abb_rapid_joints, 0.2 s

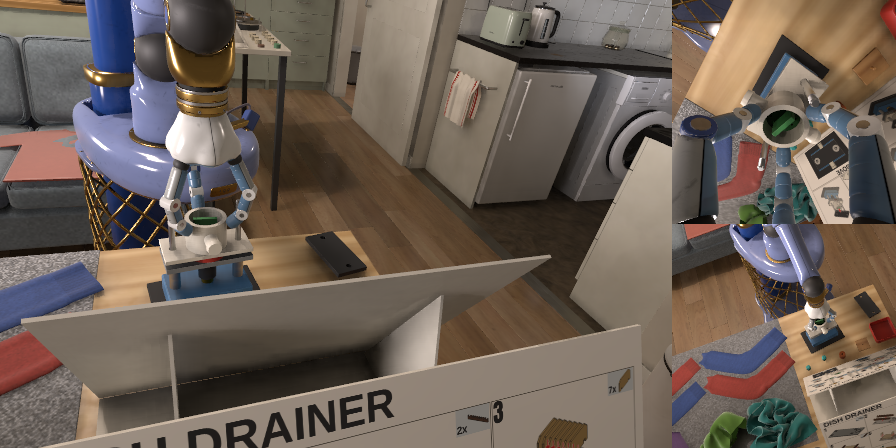R joints 22 22 6 105 -3 54 -4, 479 -130 949, 0 0 -100, 98 -19 0, 55, tips 0 -36 147, 31 17 147, -31 17 146. Torso joints 503. Base. Camera 980 -381 1285, -61 61 -52, 65 75 12
MoveAbsJ [22.1,21.6,5.9,104.9,-2.6,53.7,-4.3], vmax, fine, tool0;
g_MoveTo 54.8;
Set_thumb [0.0,-35.7,146.5];
Set_index [30.8,17.3,146.5];
Set_middle [-30.8,17.1,146.3];
Set_torso [503.1];
Set_base [0.0,0.0,0.0];

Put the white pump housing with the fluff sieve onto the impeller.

MoveAbsJ [22.1,21.7,5.9,105.0,-2.6,53.6,-4.3], vmax, fine, tool0;
g_MoveTo 64.2;
Set_thumb [0.0,-42.7,146.5];
Set_index [36.8,20.3,146.5];
Set_middle [-36.8,20.1,146.3];
Set_base [0.2,0.1,0.0];
